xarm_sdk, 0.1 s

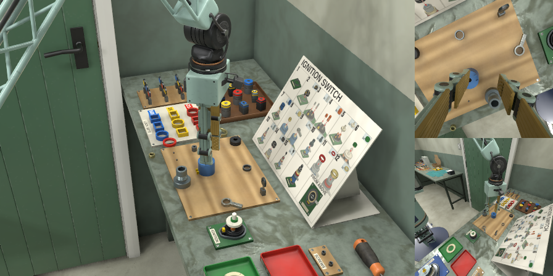R 681 488 104, 0 -2 -100, -54 -84 2, 60. Base. Camera 348 -676 938, 23 80 -55, 96 -28 -2
arm.set_servo_cartesian([681.2, 487.7, 104.5, 179.0, -0.5, -32.6])
arm.set_gripper_position(291)
base.move(0.0, 0.0, 0.0)

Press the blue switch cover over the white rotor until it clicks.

arm.set_servo_cartesian([681.9, 521.2, 90.5, 180.0, -0.2, -32.5])
base.move(-0.1, 0.1, 0.0)
